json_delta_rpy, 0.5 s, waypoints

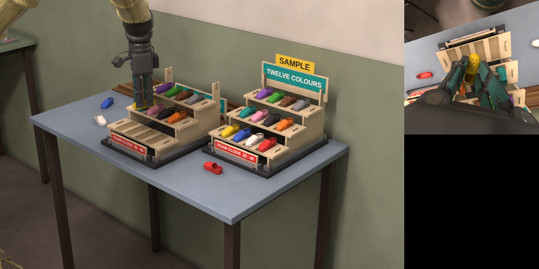R 597 -300 167, 0 0 -100, 44 90 0, 26. Base. Camera -283 -1617 793, 58 69 -43, 76 -65 -2

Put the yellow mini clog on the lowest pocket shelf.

{"arm": {"position": {"x": -14.1, "y": 54.6, "z": -13.8}, "rotation": {"roll": -0.1, "pitch": 0.1, "yaw": 21.8}, "grip": 0.21}, "base": {"forward": -0.1, "left": 0.0, "turn_left": 0.0}}
